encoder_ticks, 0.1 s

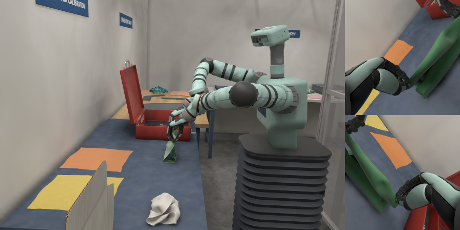R joints 109 39 -102 106 -143 69 -103, 512 -1 107, 4 1 -100, 98 19 4, 0, tips 13 37 102, 18 47 104, 4 45 104. L joints 89 73 -88 121 69 -67 94, 507 192 106, 4 -1 -100, -99 14 -4, 0, tips 14 -36 103, 18 -47 104, 3 -46 104. Torso joints 250. Base. Camera 457 1514 528, 5 -97 -23, -100 -6 4
3293,2489,885,3258,421,2835,878,0,13,37,102,18,47,104,4,45,104,3062,2876,1043,3427,2833,1291,3123,0,14,-36,103,18,-47,104,3,-46,104,250,0,0,2048

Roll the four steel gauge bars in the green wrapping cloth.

3293,2489,879,3296,394,2853,909,0,14,41,101,17,42,103,4,45,103,3046,2889,1038,3468,2802,1284,3152,0,14,-41,101,18,-42,102,4,-44,103,251,0,0,2048
